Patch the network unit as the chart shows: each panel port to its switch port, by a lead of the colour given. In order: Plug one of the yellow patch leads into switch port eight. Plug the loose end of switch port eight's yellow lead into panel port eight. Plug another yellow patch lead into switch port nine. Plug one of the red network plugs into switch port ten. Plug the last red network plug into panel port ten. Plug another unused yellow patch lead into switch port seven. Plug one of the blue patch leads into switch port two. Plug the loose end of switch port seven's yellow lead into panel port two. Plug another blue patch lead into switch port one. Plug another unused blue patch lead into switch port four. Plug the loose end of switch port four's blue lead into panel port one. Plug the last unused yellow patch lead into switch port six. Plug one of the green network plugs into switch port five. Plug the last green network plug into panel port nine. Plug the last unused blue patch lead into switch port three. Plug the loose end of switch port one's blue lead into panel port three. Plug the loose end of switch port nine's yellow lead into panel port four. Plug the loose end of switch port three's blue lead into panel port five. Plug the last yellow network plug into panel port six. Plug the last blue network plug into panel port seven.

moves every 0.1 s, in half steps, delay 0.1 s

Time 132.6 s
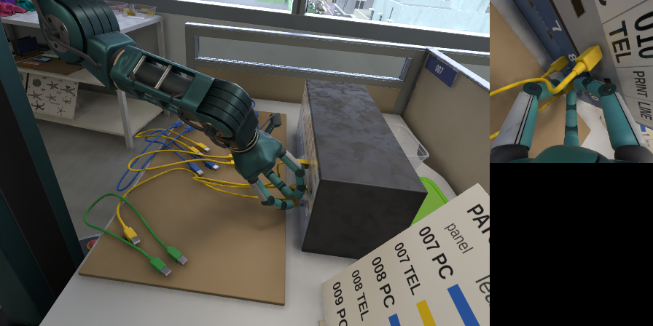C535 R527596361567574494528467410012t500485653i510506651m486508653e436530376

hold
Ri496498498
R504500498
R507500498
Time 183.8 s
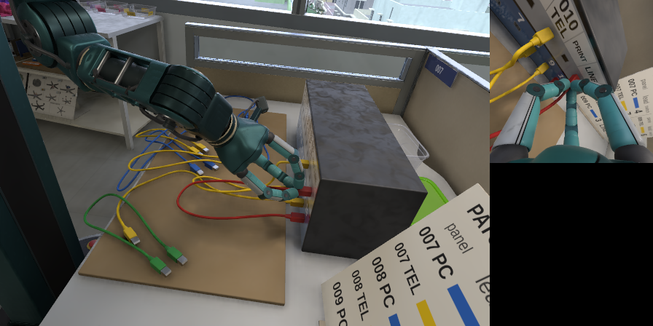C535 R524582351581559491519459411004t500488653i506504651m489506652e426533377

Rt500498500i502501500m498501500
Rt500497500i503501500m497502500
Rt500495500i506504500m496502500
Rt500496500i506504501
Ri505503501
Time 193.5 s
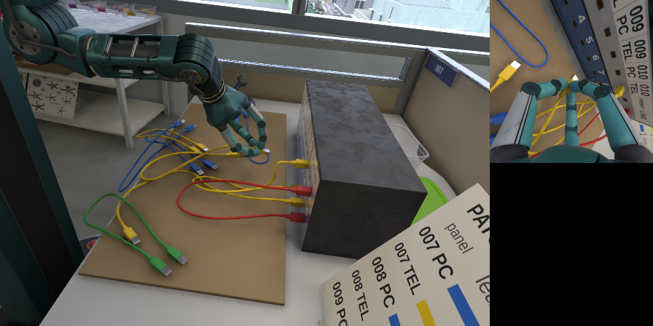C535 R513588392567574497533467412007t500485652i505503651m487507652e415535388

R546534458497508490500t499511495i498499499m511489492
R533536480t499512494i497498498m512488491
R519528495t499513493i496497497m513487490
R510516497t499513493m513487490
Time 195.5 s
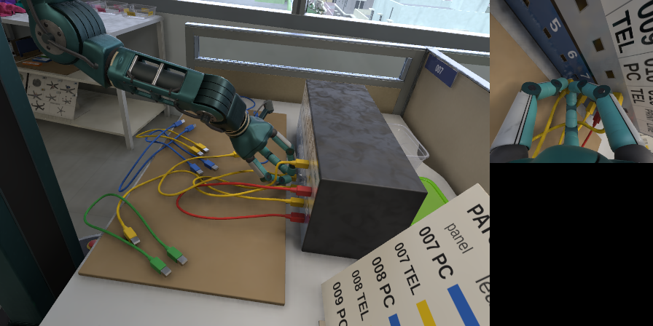C535 R528597382576564489519462410006t500485652i503502649m487508652e426534385

R512500497t500509496i494497496m511493494
Rt500510495i493496495m513493493
Rt500511495i493496495m514492492
hold
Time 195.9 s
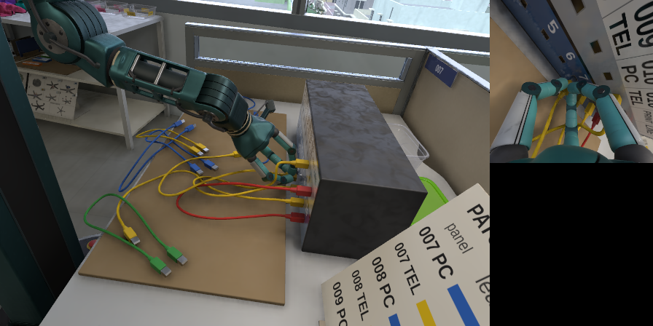C535 R529597381576564489519462410004t500485652i501501648m487507651e427533385

hold
hold
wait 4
R498502499
R492502501
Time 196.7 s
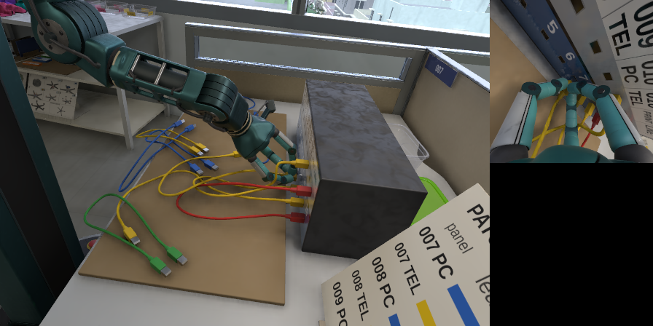C535 R529597381576564489519462410004t500485652i501501648m487507651e427533385

R489504501
R489502501t500508496i498499499m509495495
R492498501
hold
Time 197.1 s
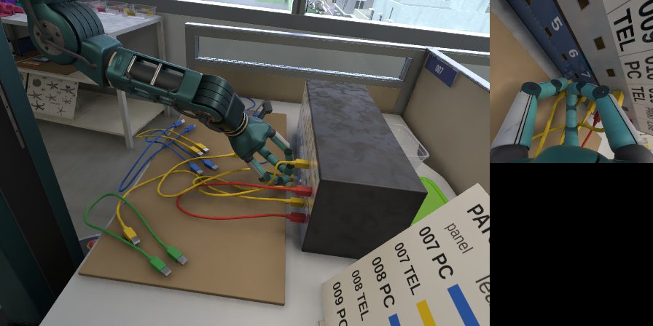C535 R527597382576564489519462410004t500485652i500500647m487507651e425534385

hold
R500502500
hold
hold
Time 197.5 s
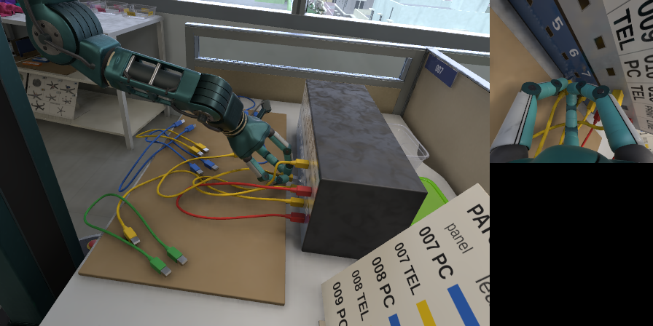C535 R527597382576564489519462410004t500485652i500500647m487507651e425534385

R500500500499500494500
R500498500499498489500
R500498500498498486500
R503498500497498488500
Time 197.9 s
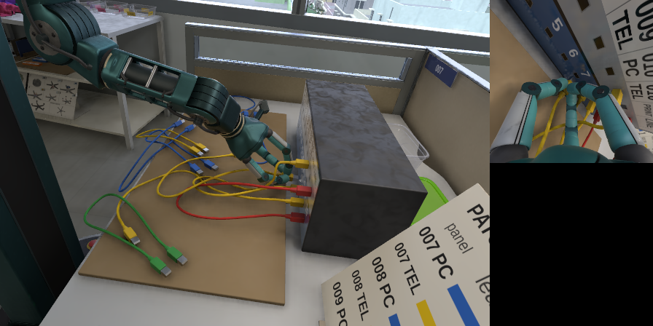C535 R527597382579560489518460410004t500485652i500500647m487507651e424534385

R506500499
R508500499500500497500
R511500499
R511500499
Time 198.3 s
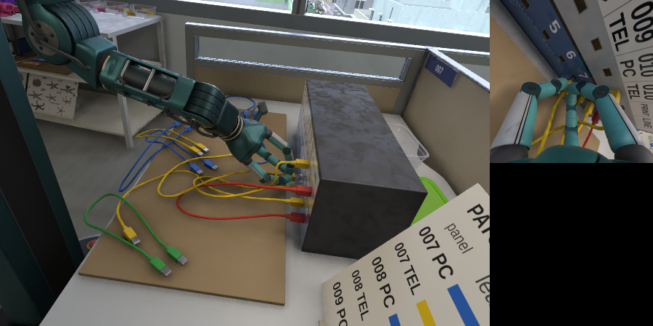C535 R528597382582556489516459410004t500485652i500500647m487507651e423534385

R511498499
R511500499m511494495
Rt500510496i496498498m512493494
Rt500511495i495497497m513492493
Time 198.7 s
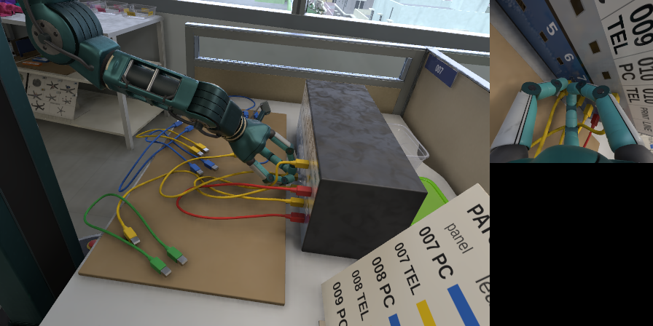C535 R530597382582556489516459410004t500485652i500500647m487508651e425534385

Ri494497496m514492492
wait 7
Rt500513494i492496495m516491491
R508500499
R510500497t500513493i492495494m517490490
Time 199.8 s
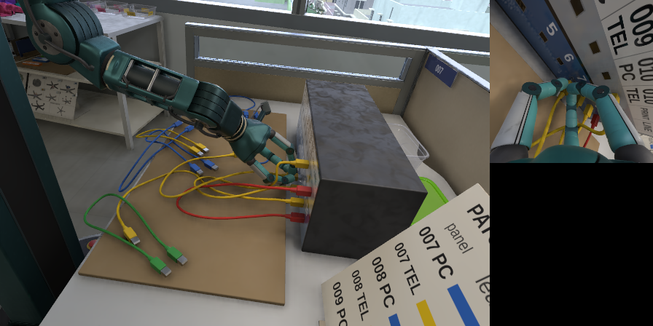C535 R530597382582556489516459410003t500485652i500500647m487507651e425534385

hold
hold
hold
R503500500t500512495i494496496m515491492
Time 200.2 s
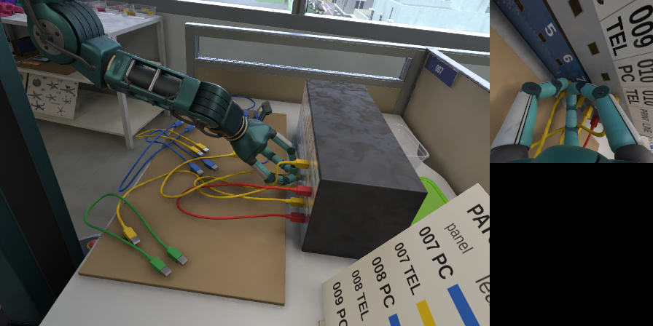C535 R530596381582556489516459410003t500485652i500500647m487507651e426534385

R497500500t500505497i503502500m507496496
R494504501t500498500i513508504m499501500
R489506501t500495500i517510505m496502501
R483508502500498500500m496503501
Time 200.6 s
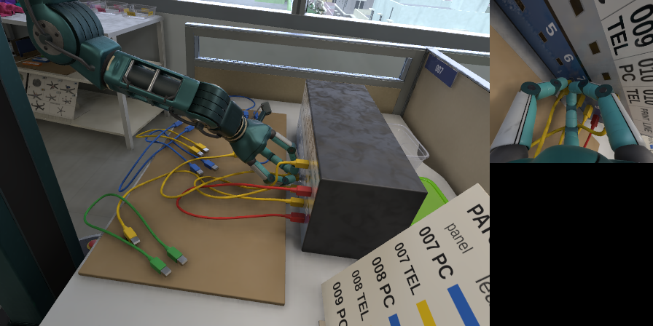C535 R530597382582556489516459410011t500483652i507504649m486508652e425534385

R483508502i506504502
R486506502498498499500t500500501
R489506501
R493504499t500501500
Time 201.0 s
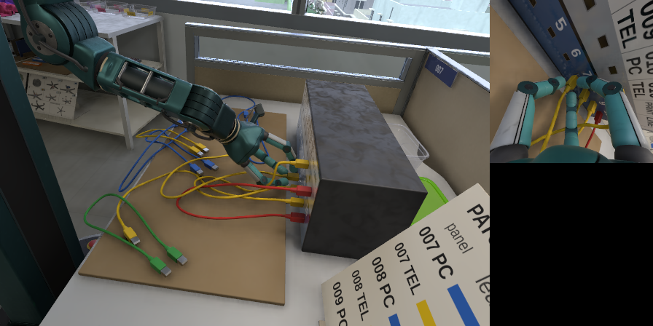C535 R526598382583556490517458411022t500480653i516509652m483510653e422534385

hold
hold
Rt500503500i498499500m502499500
Rt500505500i496498500m504498500
Rm504497500
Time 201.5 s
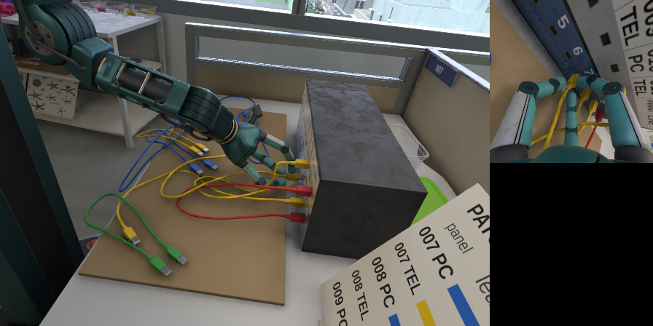C535 R526599382583555490517458411021t500482652i516509652m483510653e421534386

Rt500505500i496498500m505497500
Rt500505500i496498500m505497500
Rt500505500i496498500m505497500
Rt500500499i496498500m501500500
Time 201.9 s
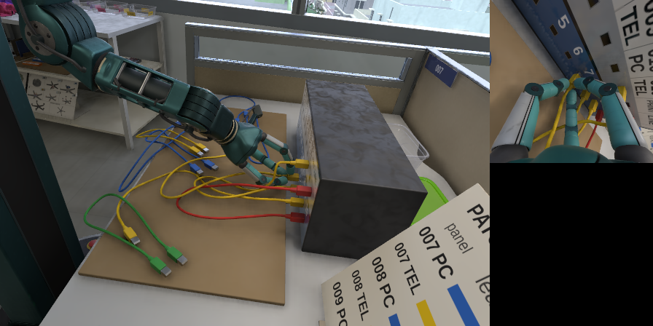C535 R526599382583555490517458411010t500488653i512507652m488507653e421534386

Rt500502499i499500500m502499499
Rt500508497i493496496m509495495
Rt500513494i486492491m516491490
Rt500516492i482490488m520488487
Rt500511495i488493493m515492492
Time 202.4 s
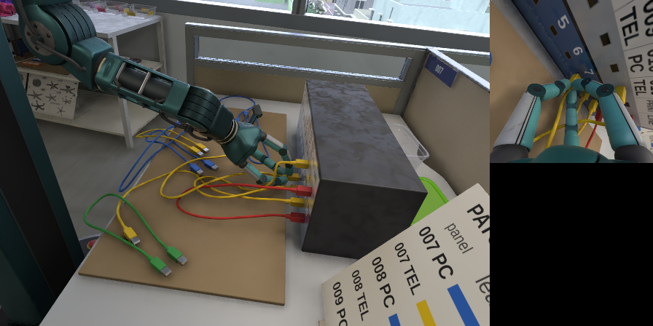C535 R526598382583555490517458411005t500490652i509505652m490506653e421534386

Rt500511494i488493492m515491491
Rt500513493i487492491m517490489
Rt500514492i485491490m519489488
Rt500515492i484491490m520489487
hold
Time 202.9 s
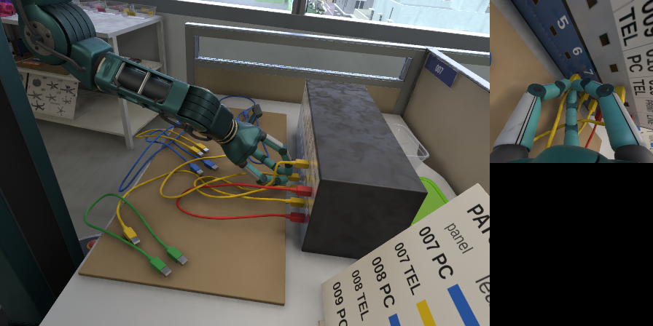C535 R526598382583555490517458411004t500490652i508505651m490506653e421534386

hold
hold
R502502501
R503500502
R508498503
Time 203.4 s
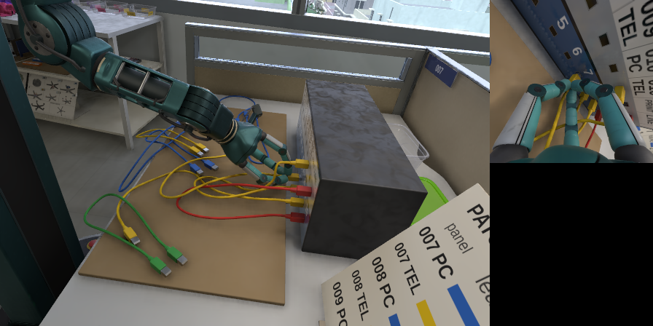C535 R526598382583555490517458411003t500490652i507504651m490506653e421534386

R512498501
R514498498t500510495i492495495m515491491
R520498498t500505497i497498498m509495495
R524496496
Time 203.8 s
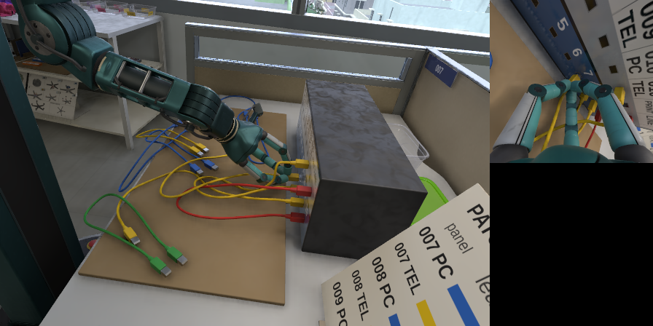C535 R526598382582556490517458411001t500491652i505503650m490506653e422534386

R527494495
R528494497
Rt500505498i498499499
hold
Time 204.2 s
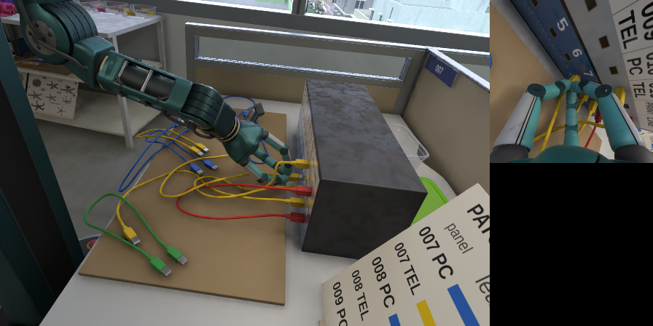C535 R526598382582557490518459411001t500491652i504503649m489506653e423534385

R527494495
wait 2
R527492495
R527490495
hold
R527490495
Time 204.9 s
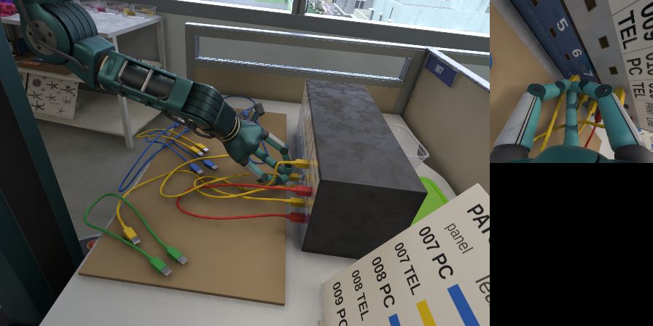C535 R526598382581557490518459411001t500491652i505503649m489506653e423534385

hold
hold
hold
hold
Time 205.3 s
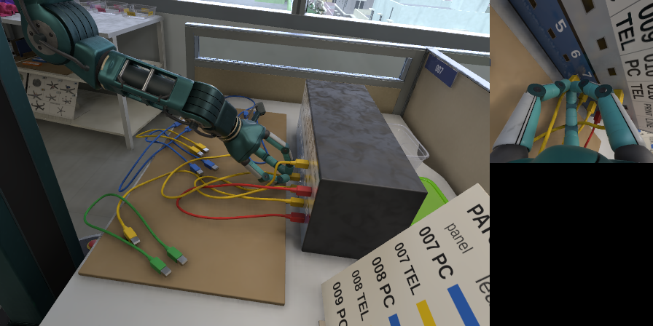C535 R527598382581557490518459411002t500490652i505503649m489506653e423534385

R524492496
R525490494
hold
R527490495
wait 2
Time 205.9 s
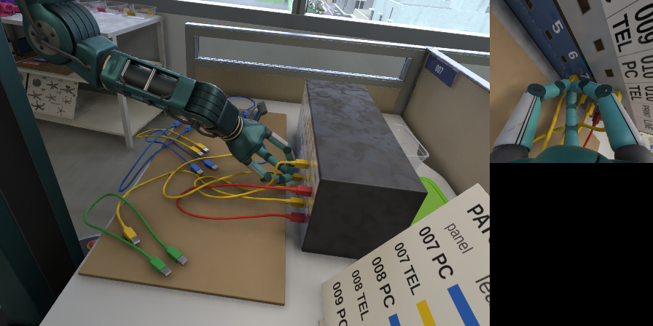C535 R528597382582557490518459411002t500490652i505503649m489506653e424534385

hold
hold
R512498497
R506502499
R503504500
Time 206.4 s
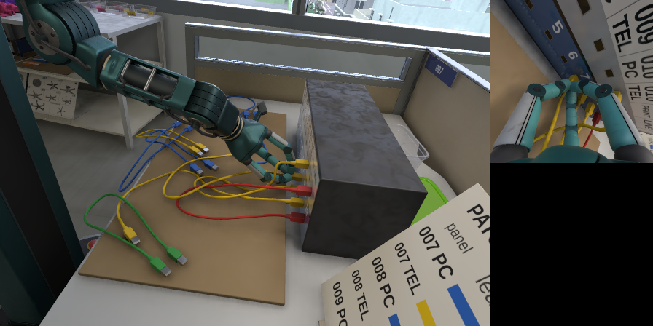C535 R528597382582557490518459411002t500490652i505503649m489506653e424534385

R500504500m509495496
Rt500502498i501501500m506497497
Rt500496500i507504502m499500499
R502502501t500493501i510506503m495503500
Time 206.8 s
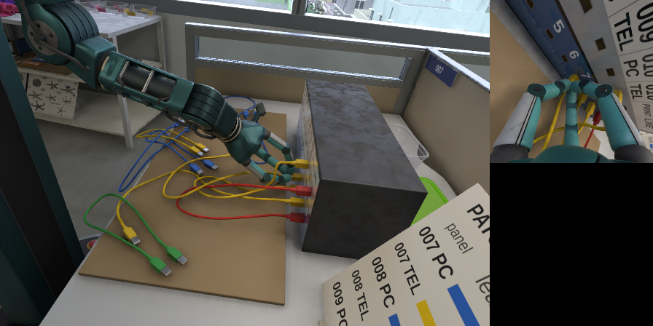C535 R527597382583555490517458411002t500490652i505503649m490506653e423534385

Rt500492501m494503500
Rm495503500
Rt500498500m498501500
hold
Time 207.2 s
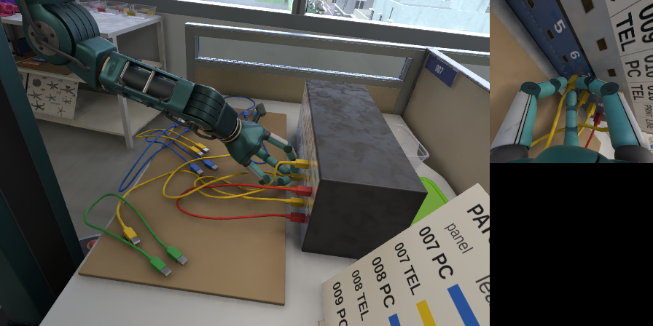C535 R528598382583556490517458411018t500482653i514508652m485509652e423534385

hold
R497498500
R493496499t500498500i503502500m498501500
R484490500
R478482503
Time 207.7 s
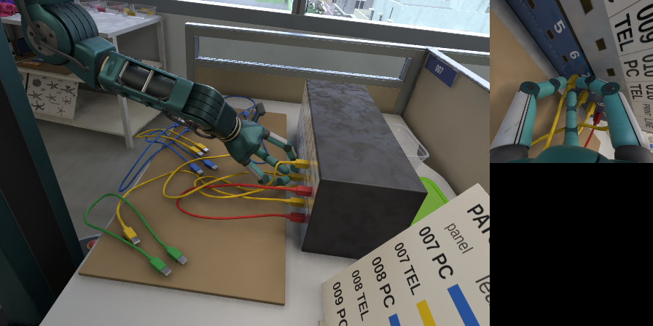C535 R527597382583555490517458411020t500481653i515509652m484509652e422534386

R471462505
R469446504
R478450503
R488466503
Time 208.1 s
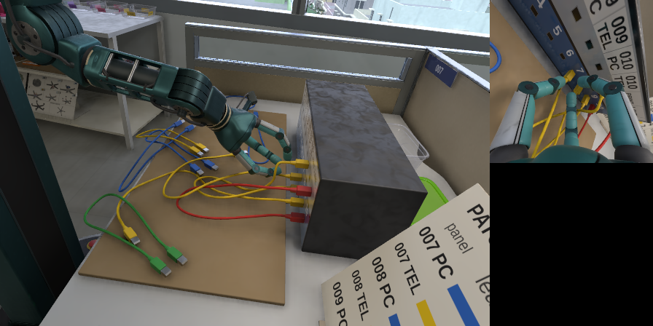C535 R521590383583556490517458411024t500480653i518510652m483510652e414535387

R496482502
R499492502
hold
hold
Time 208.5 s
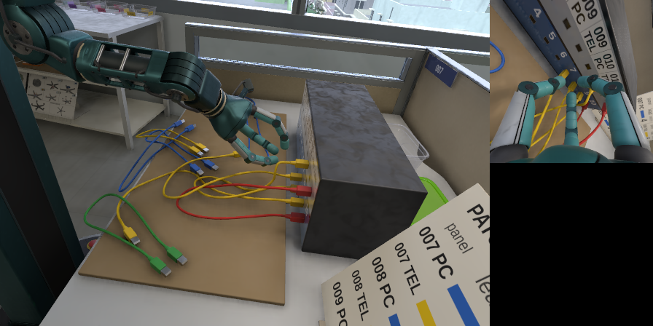C535 R519585383583555490517458411024t500480653i518510652m483510652e411535388

R499500504493490499500
R501500508486478499500
R502498514477466497500
R501498518472458496500
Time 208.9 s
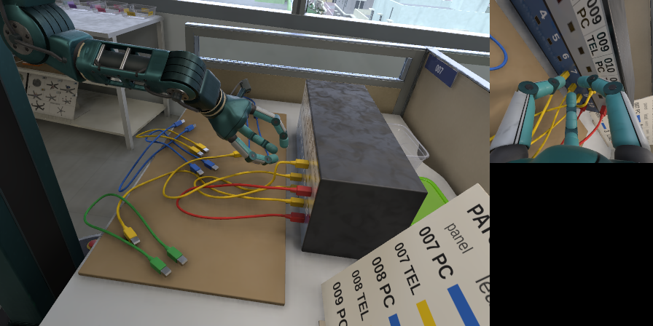C535 R519585384584555493524454415024t500480653i518510652m483510652e412535388

R500498520471454495500
R501498518471452495500
R501496518471452495500
R500496516472452496500
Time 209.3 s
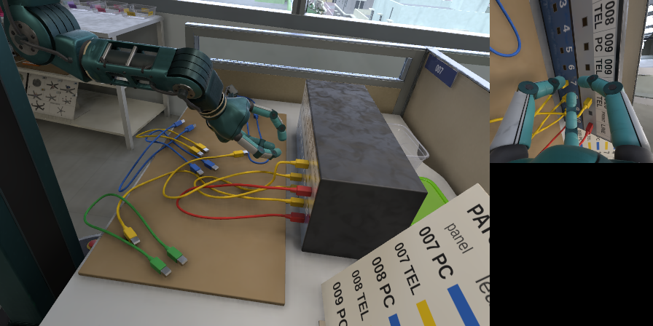C535 R519584389585552511546436438024t500480653i518510652m483510652e415535387

R502496514472450496500
R503496512472450496500
R503494512472450496500
R503494512474450497500
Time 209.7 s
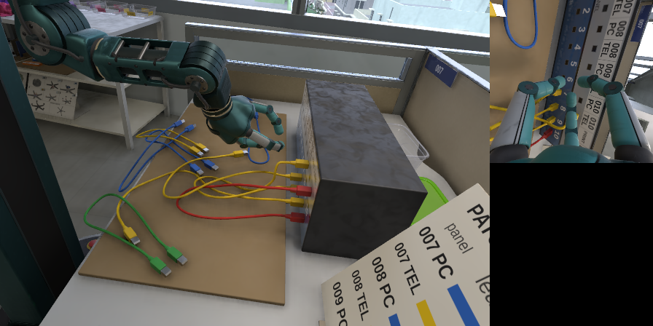C535 R519583392579553530560425473024t500480653i518510652m483510652e420535386

R503492510476450499500
R503490510476450499500
R503492510476448499500
R504492508476448499500
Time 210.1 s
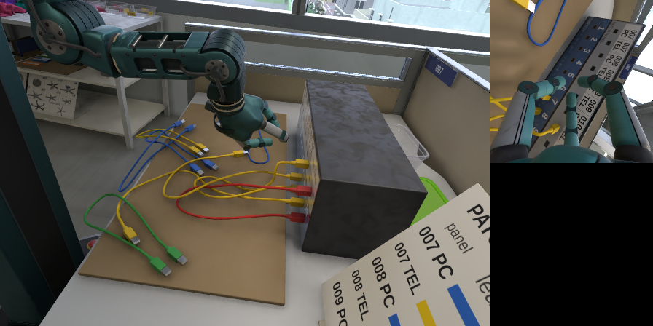C535 R519582395566558548562422511024t500480653i518510652m483510652e428533384

R502490507477448500500
R501488506477448500500
R501488506477448500500
R501488506479448501500
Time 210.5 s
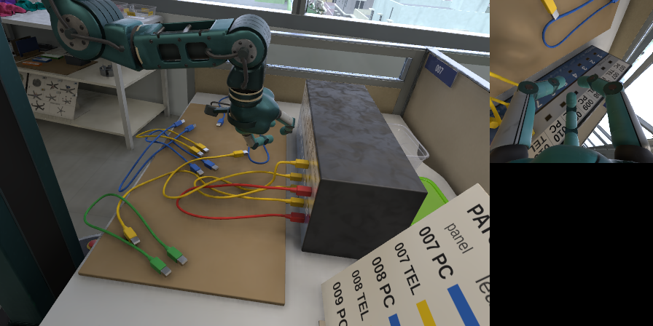C535 R519580397545567559549426546024t500480653i518510652m483510652e437530383

R500488503480448502500
R500488500479448504500
R500486500479448504500
R499486502479448504500
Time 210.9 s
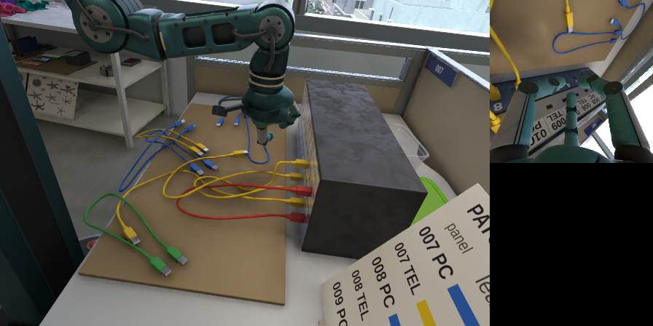C535 R518578398521577560527436572024t500480653i518510652m483510652e446527384

R499486502479448504500
R500484500479446504500
R500482497481446505500
R500482497479448507500
